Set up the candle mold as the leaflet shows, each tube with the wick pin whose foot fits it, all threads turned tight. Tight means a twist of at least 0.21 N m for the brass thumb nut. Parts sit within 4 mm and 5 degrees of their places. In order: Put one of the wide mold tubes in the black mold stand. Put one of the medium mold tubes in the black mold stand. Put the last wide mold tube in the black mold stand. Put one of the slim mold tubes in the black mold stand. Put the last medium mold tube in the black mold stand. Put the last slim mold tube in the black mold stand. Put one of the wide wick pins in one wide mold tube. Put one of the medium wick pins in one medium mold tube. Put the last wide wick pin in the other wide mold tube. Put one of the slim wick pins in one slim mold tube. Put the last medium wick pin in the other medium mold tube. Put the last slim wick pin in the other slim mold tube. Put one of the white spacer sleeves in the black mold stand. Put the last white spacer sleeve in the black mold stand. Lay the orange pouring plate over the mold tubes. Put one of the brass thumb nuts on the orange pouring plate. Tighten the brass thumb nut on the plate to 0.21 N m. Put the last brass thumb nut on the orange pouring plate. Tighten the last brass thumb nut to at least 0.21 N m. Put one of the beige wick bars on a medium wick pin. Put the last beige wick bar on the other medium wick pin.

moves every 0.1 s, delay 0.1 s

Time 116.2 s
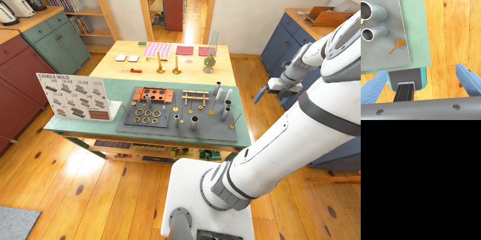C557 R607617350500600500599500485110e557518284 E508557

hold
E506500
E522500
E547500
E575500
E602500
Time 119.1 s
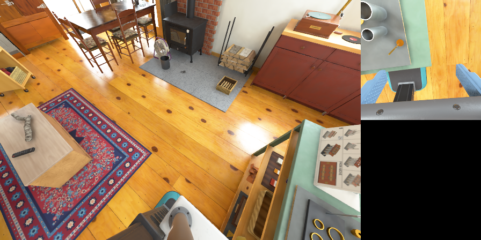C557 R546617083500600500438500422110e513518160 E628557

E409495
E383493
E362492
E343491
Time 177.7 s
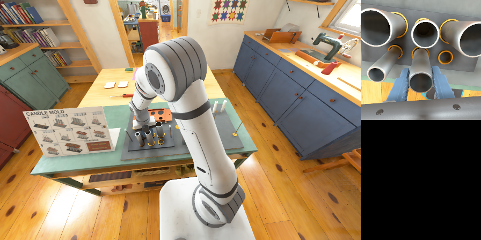C549 R452657356500600500596500530035e497531309 E493549

R500506500
hold
R500501500
hold
hold
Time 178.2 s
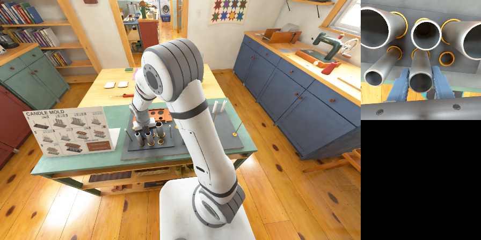C549 R452658356500600500596500530035e496532310 E493549

R500501500500500500510
R500501500500500500507
hold
hold
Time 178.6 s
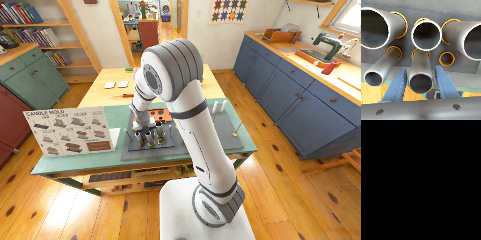C549 R452659356500600500596500530045e496532310 E493549

hold
hold
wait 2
R500491500
R501482500
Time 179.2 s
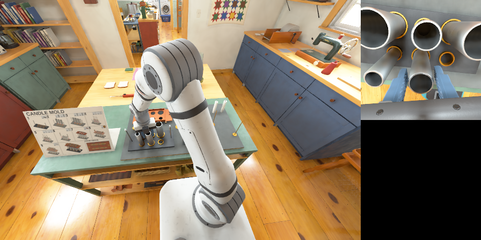C549 R452658356500600500596500530042e496531309 E493549

R504470500
R510466500
R525472501500499500500
R541484501500499500505
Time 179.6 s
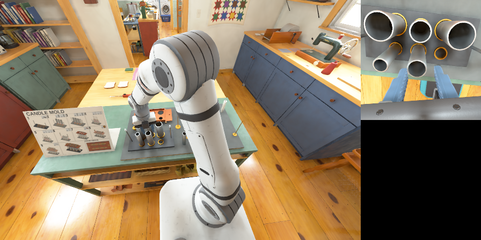C549 R457646356500600500595500530042e504526303 E493549

R550495501500499500500
R552501501
R553504501500499499500
R553504502500499499500
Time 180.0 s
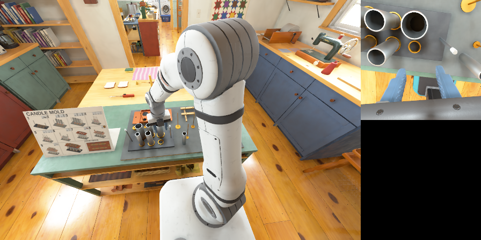C549 R476645356499600500595501531047e512523300 E493549

R553504502
R552504501500499500500
R547505501
R539506501500499499500
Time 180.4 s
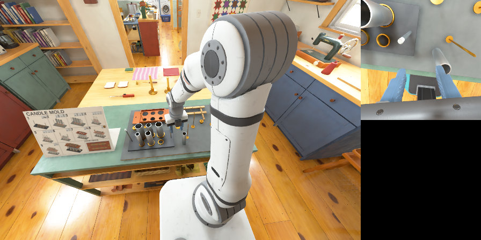C549 R499647357499600500595501532047e522520297 E493549

R525509501
R512512501
R504509501
hold
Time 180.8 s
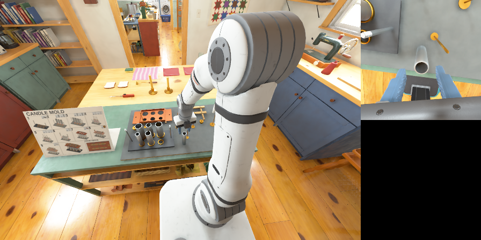C549 R506650357500600500594500533047e524521299 E493549

hold
hold
R500509500
R500518500
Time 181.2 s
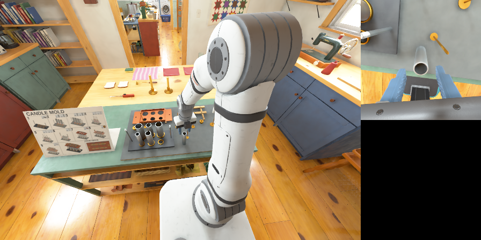C549 R506652357500600500594500533047e523521301 E493549

R500522500
R500521500
R500516500
R500511500
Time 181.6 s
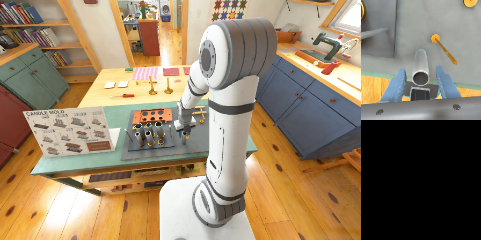C549 R506660357500600500594500533047e522523307 E493549

hold
hold
hold
R500500500500499500469
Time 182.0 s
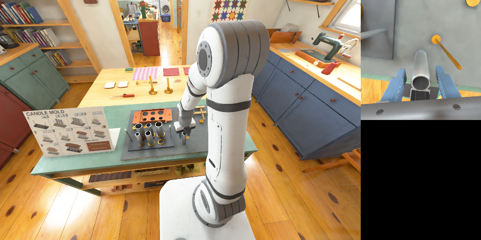C549 R506661357500600500594500533047e521525309 E493549

hold
R500500500500500500500
hold
hold
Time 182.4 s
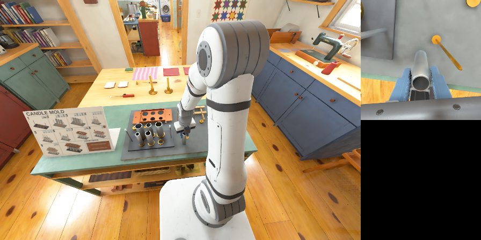C549 R506662357500600500594500533027e521525309 E493549

hold
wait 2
R499490500
R497480500
R486471500
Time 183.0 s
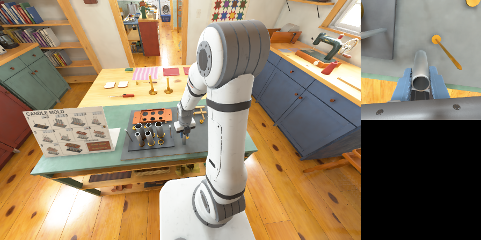C549 R506660357500600500594500533026e521524308 E493549

R473469500500499500500
R459473500500498500500
R450480500500498500500
R445484500500498501500
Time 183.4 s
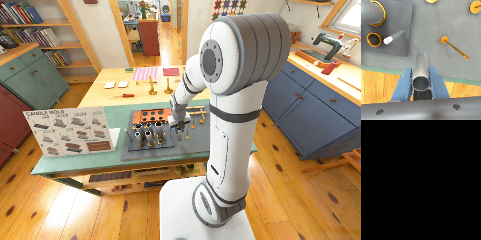C549 R496649357500600500594500535026e520521300 E493549

R445487500500498501500
R451497500500498501500
R459507500500498500500
R474515501
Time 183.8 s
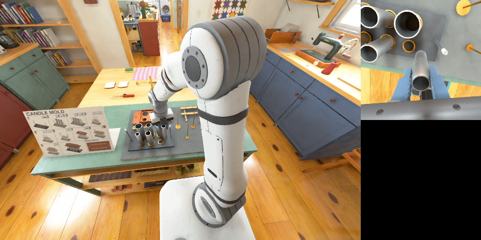C549 R472644357500600501593499537026e510524302 E493549

R489516501
R499511500
hold
hold
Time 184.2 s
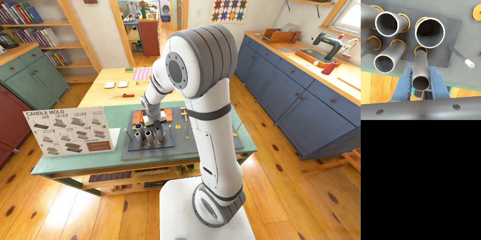C549 R468649358500600501592499538026e507525304 E493549

hold
R500507499
R500513499
R500515500
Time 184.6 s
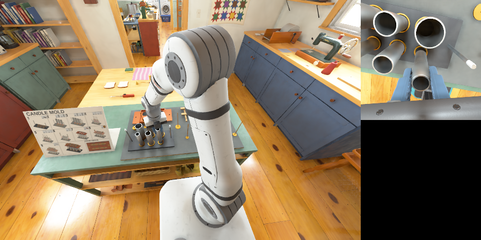C549 R468651357500600500592499538026e507526305 E493549

R501513500
R501511500
R500508500
R500507500
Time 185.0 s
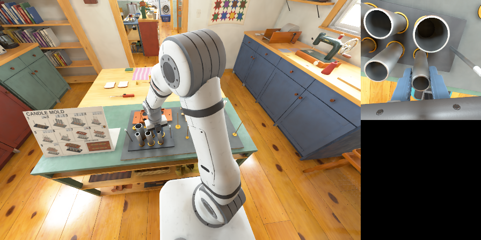C549 R468657357500600501592499538026e504528308 E493549

R500506500
hold
hold
R500500499
hold
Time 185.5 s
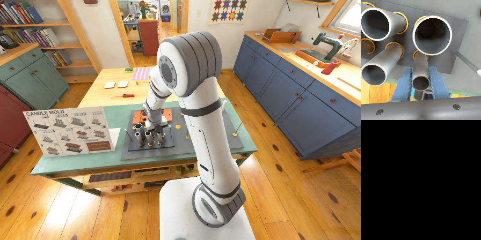C549 R468659358500600501592500538026e503529309 E493549

R500500499500500500510
R500500500500500500508
hold
R500500500
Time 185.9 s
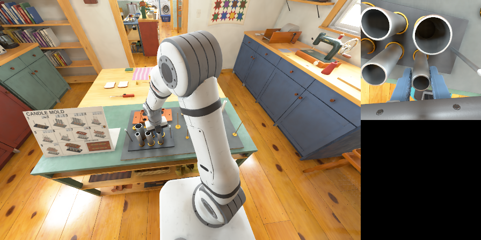C549 R468659357500600501592499538034e503529309 E493549

hold
hold
hold
R500492500
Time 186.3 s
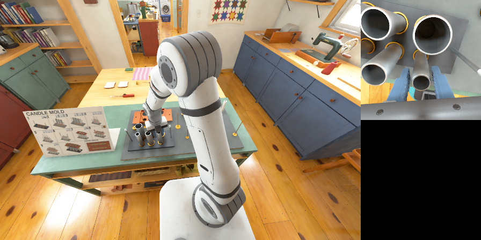C549 R468659357500600501592499538034e503529309 E493549

R501481500
R503469503
R507463508
R516468521500499500500
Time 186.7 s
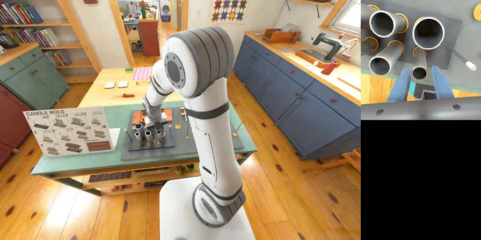C549 R469650358500600501592499538034e507526306 E493549

R526478532499499500490
R531487541499498500500
R533492543
R533493542
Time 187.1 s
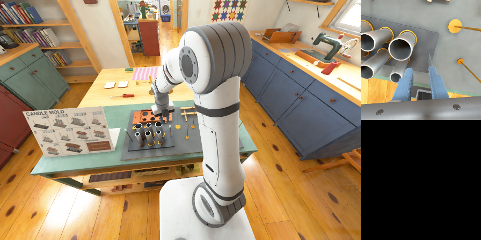C549 R479641372500600500592500540024e513525306 E493549

R533494541500499500500
R531495538500498500500
R526498533
R517504522501499499500
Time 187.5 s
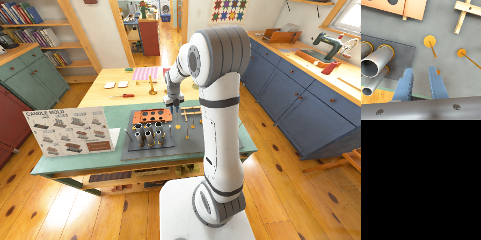C549 R494639389499600499591501542024e518528316 E493549

R508510511
R503508503
hold
R500500500
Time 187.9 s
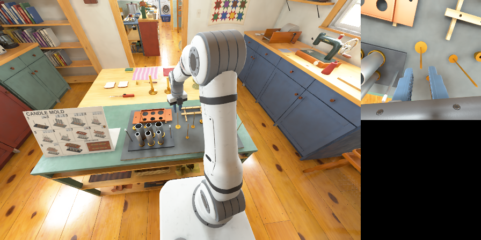C549 R496642392500600500591500542024e518530319 E493549

hold
hold
hold
R500509499
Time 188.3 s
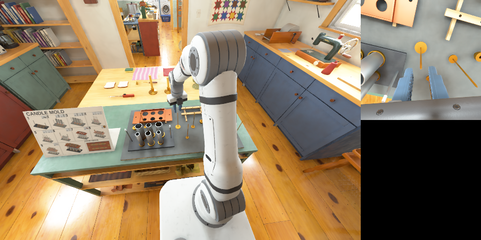C549 R496642392500600500591500542024e518530319 E493549

R499518500
R499523500
R500521500
R501516499
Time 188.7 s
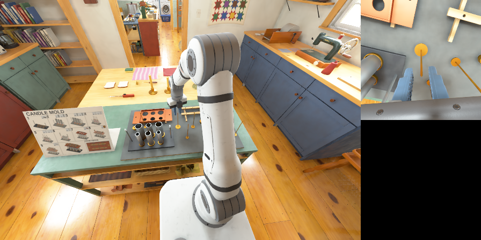C549 R496649392500600500591500542024e517532322 E493549

R500510500
R500505500
hold
hold
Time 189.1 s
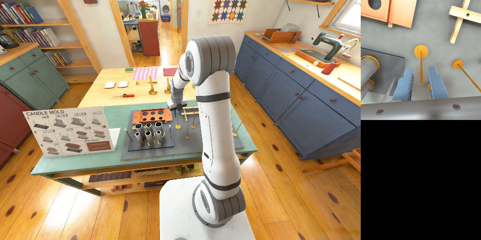C549 R496653392500600500591500542024e516533325 E493549

R500499500500500500476
hold
hold
R500500500
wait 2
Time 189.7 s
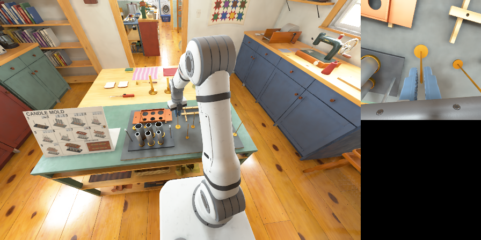C549 R496653392500600500591500542004e516533325 E493549

hold
hold
R500491500
R500480500
R498466499
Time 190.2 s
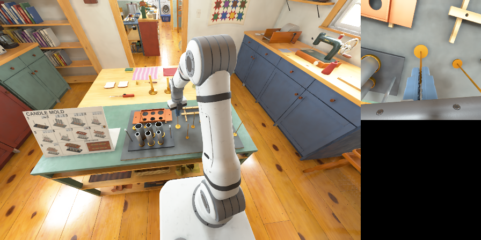C549 R496649392500600500591500542003e517532323 E493549

R496457498
R491451496
R485449494500499500500
R476452491
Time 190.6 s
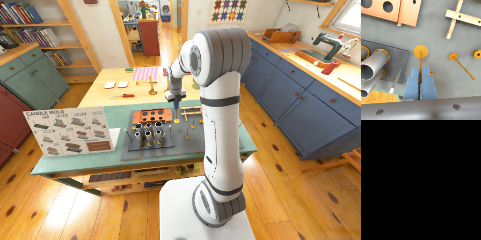C549 R493632391500600500591500542003e518528316 E493549

R468457488500498500500
R461465485
R456472483500498501500
R452479482499498501500
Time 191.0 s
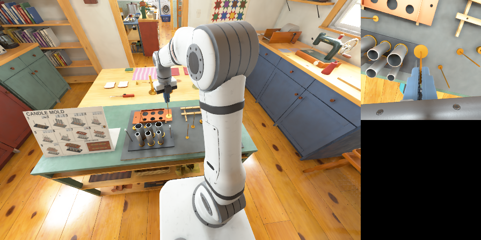C549 R479616386501600500590499544003e516525308 E493549

R450484481499497500500
R449488481500497500500
R449489480
R449489480500498501500
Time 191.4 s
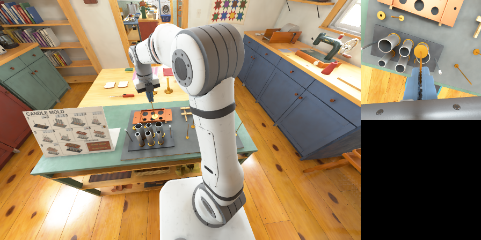C549 R456609377501600500588499548003e508525305 E493549

R450491481500497501500
R456500483
R465510486500499500500
R479516492500499500500
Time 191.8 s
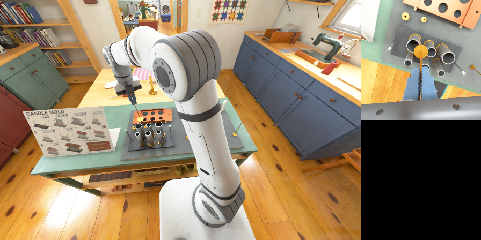C549 R437608371500600501586499550003e500528305 E493549

R491517497
R499510499
hold
hold
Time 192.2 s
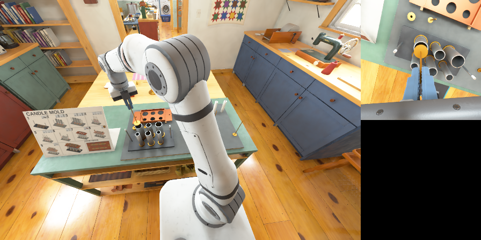C549 R435613370500600500586500551003e498529306 E493549

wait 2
R500508500
R500515500
R500517500
R500514500
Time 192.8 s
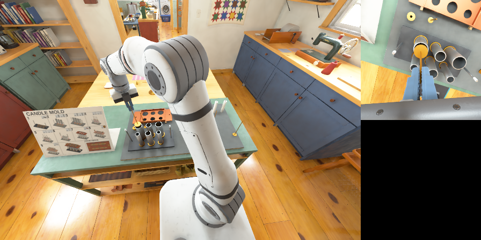C549 R435617370500600500586500551003e497530306 E493549

R500513500
R500514500
R500519500
R500524499
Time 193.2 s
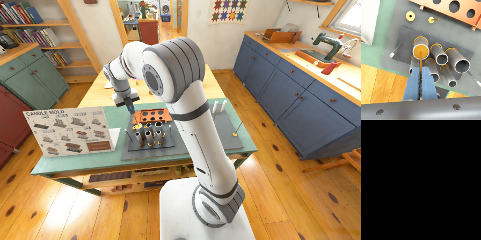C549 R435624370500600500586500551003e496531308 E493549

R500526499
R501527500
R501526500
R500527500
